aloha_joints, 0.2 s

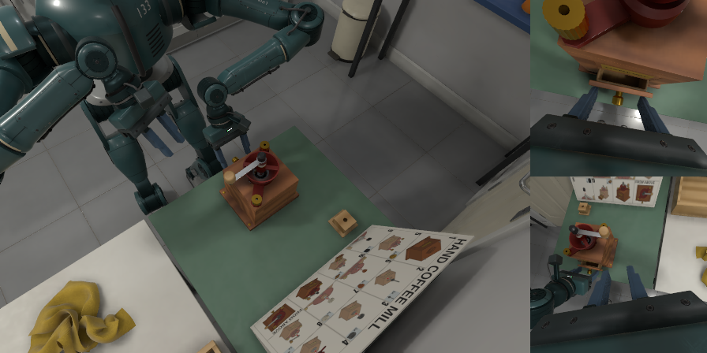R joints 92 31 -64 122 -104 97 60, 426 -48 273, 48 24 -84, 43 -90 0, 30. L joints 89 38 -104 128 -126 81 99, 409 113 53, 43 2 -90, 5 -100 0, 70. Torso joints 341. Base. Camera 841 -138 849, -37 31 -87, 58 81 4
[1.546, 0.657, -1.823, 2.229, -2.197, 1.421, 1.721, 0.64, 1.601, 0.546, -1.121, 2.121, -1.817, 1.692, 1.051, 0.27, 0.341, 0.000, 0.000, 0.000]

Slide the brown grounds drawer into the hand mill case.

[1.553, 0.655, -1.817, 2.195, -2.181, 1.406, 1.691, 0.64, 1.599, 0.546, -1.123, 2.123, -1.821, 1.691, 1.052, 0.27, 0.342, 0.000, 0.000, 0.000]
